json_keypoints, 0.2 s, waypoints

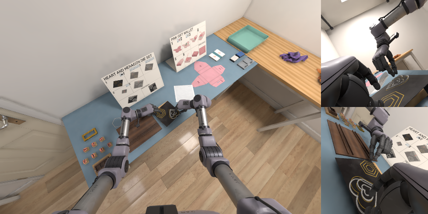R 529 -163 41, 2 17 -99, 23 96 17, 9, tips 15 29 124, 22 64 125, 5 43 74, -11 40 66, -27 37 60. L 525 4 52, 17 -66 -73, -28 68 -68, 9, tips 15 -29 124, 22 -63 126, 5 -43 74, -11 -40 66, -27 -37 59. Base. Head -3 66. Camera 220 -3 831, 41 -2 -91, -5 -100 0
{"right": {"points": [526.5, -183.2, 159.5, 526.0, -177.2, 38.8, 532.9, -149.2, 43.7], "thumb": [15.2, 29.2, 124.1], "index": [21.9, 63.6, 125.5], "middle": [5.0, 43.4, 74.1], "ring": [-11.3, 40.1, 66.1], "little": [-27.0, 37.4, 59.6]}, "left": {"points": [504.3, 83.4, 139.9, 520.5, 13.8, 42.4, 528.7, -6.1, 62.5], "thumb": [14.6, -29.0, 124.1], "index": [21.9, -63.3, 125.8], "middle": [5.0, -43.5, 74.2], "ring": [-11.3, -39.9, 66.2], "little": [-27.0, -37.2, 59.3]}, "base": [0.0, 0.0, 0.000], "head": [-0.052, 1.150]}

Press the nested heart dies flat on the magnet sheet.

{"right": {"points": [526.6, -183.2, 158.6, 526.0, -177.3, 37.8, 532.9, -149.2, 42.7], "thumb": [14.5, 29.3, 124.5], "index": [21.6, 63.9, 125.5], "middle": [5.0, 43.5, 74.2], "ring": [-11.3, 39.5, 65.8], "little": [-27.0, 37.4, 59.7]}, "left": {"points": [504.6, 83.9, 137.6, 520.3, 14.4, 40.0, 528.7, -5.6, 60.0], "thumb": [14.7, -29.0, 124.1], "index": [21.7, -63.5, 125.8], "middle": [5.0, -43.1, 74.2], "ring": [-11.5, -39.9, 66.2], "little": [-26.6, -37.8, 58.6]}, "base": [0.0, -0.2, 0.000], "head": [-0.054, 1.150]}
